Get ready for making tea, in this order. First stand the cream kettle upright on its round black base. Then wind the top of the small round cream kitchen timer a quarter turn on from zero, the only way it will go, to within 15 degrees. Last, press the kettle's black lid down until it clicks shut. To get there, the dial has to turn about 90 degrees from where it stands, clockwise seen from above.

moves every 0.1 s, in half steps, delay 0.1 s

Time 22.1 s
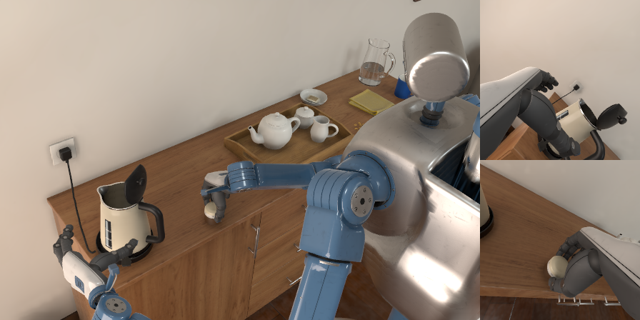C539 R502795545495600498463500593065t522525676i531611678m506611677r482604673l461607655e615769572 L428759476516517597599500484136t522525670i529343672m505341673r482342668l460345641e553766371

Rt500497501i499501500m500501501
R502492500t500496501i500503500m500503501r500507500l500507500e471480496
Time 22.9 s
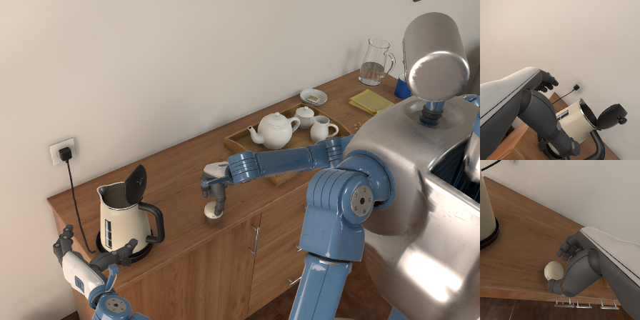C539 R499780542492600500456497590062t522526676i530609678m506608678r482608673l461611655e605752586 L428759476516517597599500484136t522525670i529343672m505341673r482342668l460345641e553766371

R463412444508460510500t500510500i500489500m500489500r500490500l500489500e421364542
R460412437511454512500t500509500i500489500m500489500r500490500l500490500e433384521
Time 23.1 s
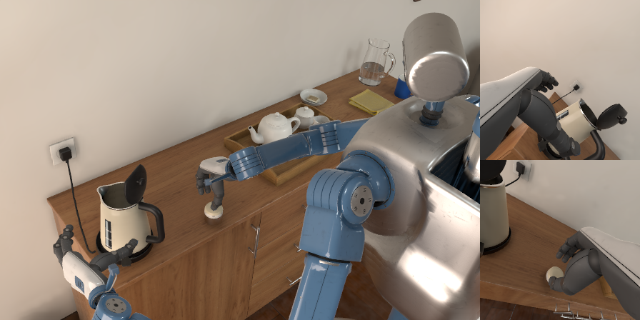C539 R495771537488599502445491583048t522532677i530602678m506601678r482601673l461604655e598738593 L428759476516517597599500484136t522525670i529343672m505341673r482342668l460345641e553766371

R459412435511452514500t500509500i500489500m500490500r500490500l500490500e445414502
R459410431511450514500t500509500i500489500m500489500r500489500l500489500e453434492
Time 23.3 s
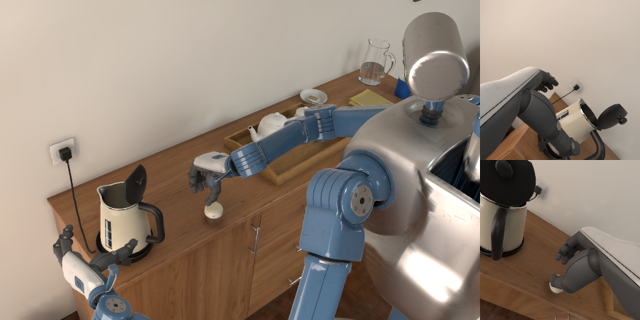C539 R490763531483598505432485572036t522538677i530594678m506594678r482594673l461598655e593729595 L428759476516517597599500484136t522525670i529343672m505341673r482342668l460345641e554766371

R457408432512448516500t500510500i500489500m500489500r500495500l500489500e459438490
R457408434510448516500t500509500i500494500m500495500r500495500l501495500e465440491
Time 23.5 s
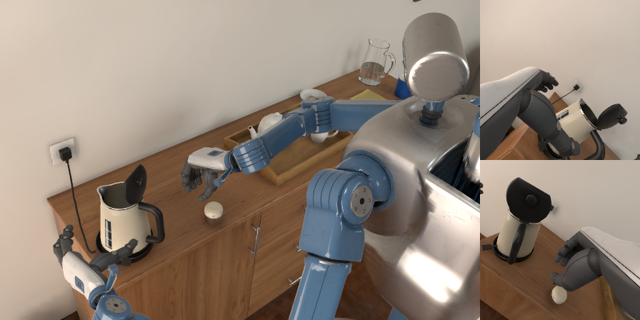C539 R485753524478597506421478558023t522544677i530588678m506587678r482588673l460590655e590722595 L428759476516517597599500484136t522525670i529343672m505341673r482342668l460345641e553766371

R457412434510450516500t500503500i500496500m500496500r500496500l501497500e468436493
R459426433510450518500t500499500m500499500l500499500e467416499
